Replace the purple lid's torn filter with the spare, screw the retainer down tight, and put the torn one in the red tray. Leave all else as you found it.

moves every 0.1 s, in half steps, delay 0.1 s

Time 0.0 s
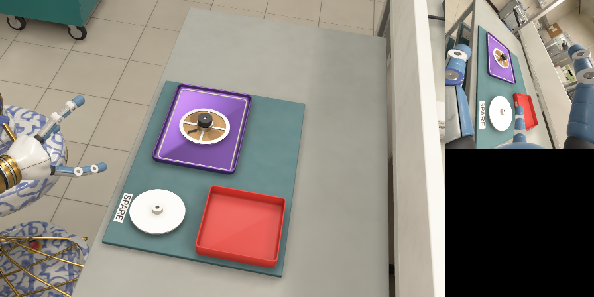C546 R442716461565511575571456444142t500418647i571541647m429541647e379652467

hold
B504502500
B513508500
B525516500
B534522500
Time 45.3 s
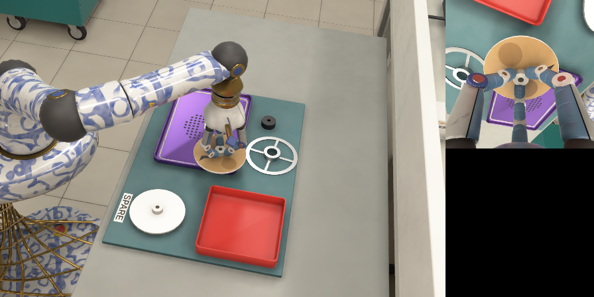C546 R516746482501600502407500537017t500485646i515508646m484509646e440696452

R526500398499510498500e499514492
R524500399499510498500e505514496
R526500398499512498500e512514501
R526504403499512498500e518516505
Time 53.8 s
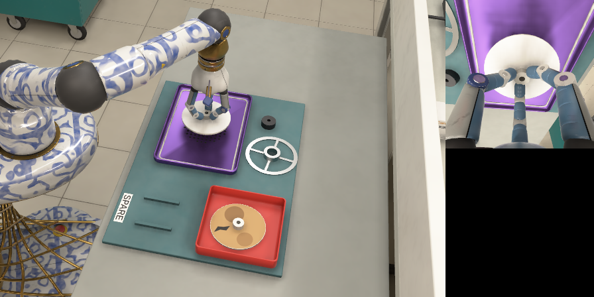C546 R507751519500600502416499554018t500486646i517510646m486509646e447688463

R500522500
R500528500
R500528500
R500524500
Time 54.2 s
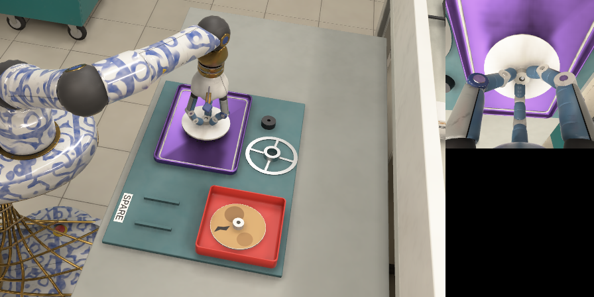C546 R507756519500600502416499554018t500486646i517510646m486509646e448689462

R500516500
R500508500
hold
Rt500511494i484492491m516492491
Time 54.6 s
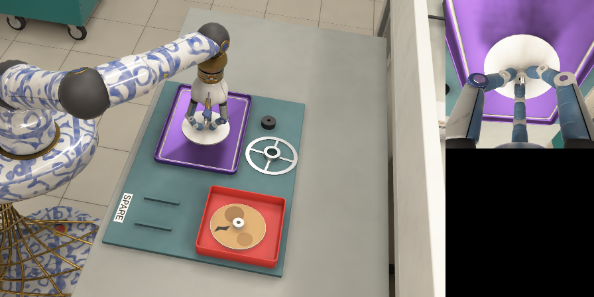C546 R507760519500600502416499554017t500486646i517510646m486509646e448690462

Rt500513494i482491490m518491490
Rt500510495i485493492m515493492
Rt500503499i495497498m505497498
R500500500t500499500i501500500m499500500
R500496500t500498500i501501500m499501500e500504496
R500488500t500498500i501501500m498501500e499500498
R500464500t500498500i501501500m498501500e495490502
R505444498t500493500i505503500m495503500
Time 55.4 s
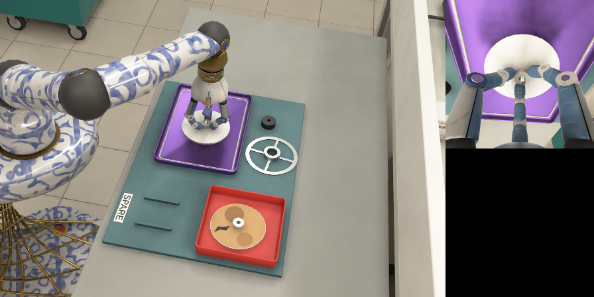C546 R507758519500600502416499554022t500484646i520511646m484510647e448691462

R530442484t500487500i510506500m491505500
R558454469t500483500i514508500m487507500
R580474459t500482500i515509500m485508500
R590492452i510506500
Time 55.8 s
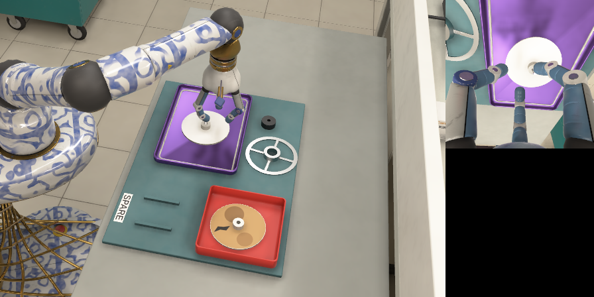C546 R516747515500600502416499554048t500469646i530517646m474515647e449688465

R594500451i504503500m493504500e549534530
R594502451i500500501e552538538
R590506452499500498500e552538547
R585514455
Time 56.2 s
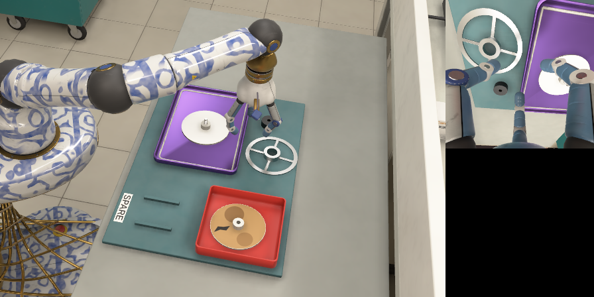C546 R535746504499600502416498554066t500460646i536521647m465520647e459695472

R562526467i499500500
R537536481
R516526491
hold
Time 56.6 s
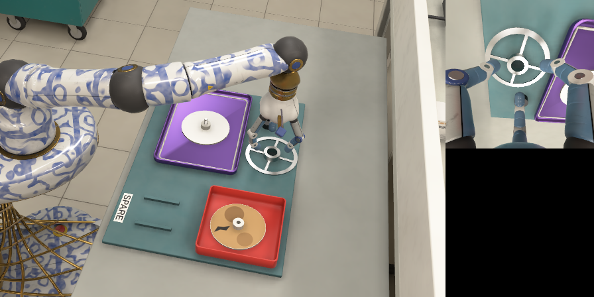C546 R546752498499600502416498554065t500459646i535521647m465520647e468702480

hold
hold
R502514499t500504500i495497500m504498500
R502528499
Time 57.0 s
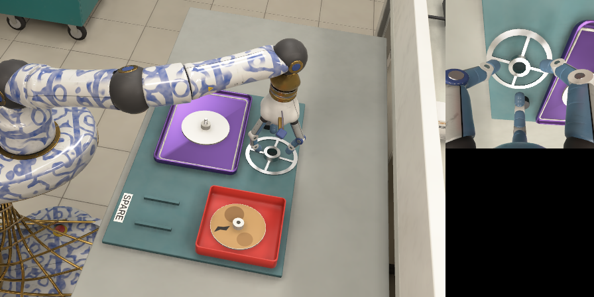C546 R547753498500600502416499554065t500460646i535521647m465520647e468702480

R502536499t500504500m504498500
R501532502497500499500t500504500i495497500m504497500
R501524502t500504500i495497500m504497500
R500514500t500504500i495497500m504497500
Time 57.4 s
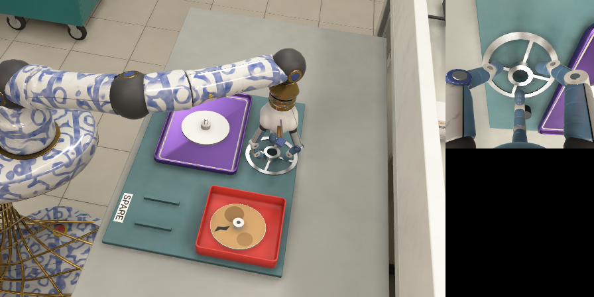C546 R547760498500600501416500554053t500465646i529517647m469517647e468705479

Rt500504500i495497500m505498500
Rt500504500i495497500m505498500
Rt500504501i495497500m505497500
Rt500504501i495497500m504497500
